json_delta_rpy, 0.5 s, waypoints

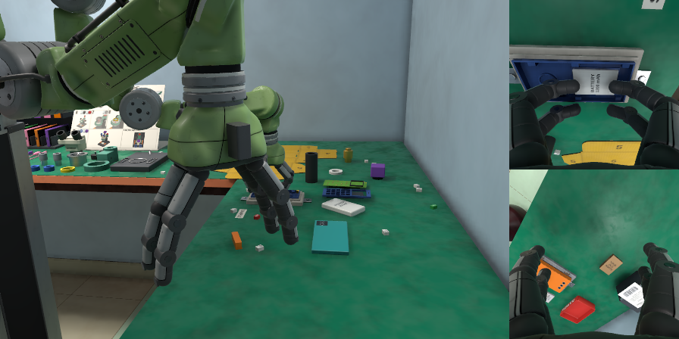R 449 -430 202, 0 0 -100, 84 54 0, 126, tips 18 -74 147, 18 74 147, -18 74 147, -18 -74 147. L 503 281 17, 1 15 -99, -99 16 1, 33, tips 18 24 129, 18 -25 128, -18 -25 131, -18 25 131. Base. Camera 494 -840 398, -2 96 -27, 100 2 -3

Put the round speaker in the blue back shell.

{"right": {"position": {"x": 0.7, "y": 0.5, "z": 0.3}, "rotation": {"roll": -0.1, "pitch": 0.2, "yaw": 0.0}, "index": {"index_x": 0.0, "index_y": -0.1, "index_z": 0.0}, "middle": {"middle_x": 0.0, "middle_y": -0.1, "middle_z": 0.0}}, "left": {"position": {"x": -0.2, "y": 0.6, "z": 31.3}, "rotation": {"roll": 0.8, "pitch": 0.5, "yaw": 0.0}, "grip": 0.27, "thumb": {"thumb_x": 0.0, "thumb_y": 0.9, "thumb_z": 2.0}, "index": {"index_x": 0.0, "index_y": -0.4, "index_z": 2.7}, "middle": {"middle_x": 0.0, "middle_y": -0.4, "middle_z": 0.2}, "ring": {"ring_x": 0.0, "ring_y": 0.4, "ring_z": 0.2}}, "base": {"forward": 0.3, "left": 0.1, "turn_left": 0.0}}
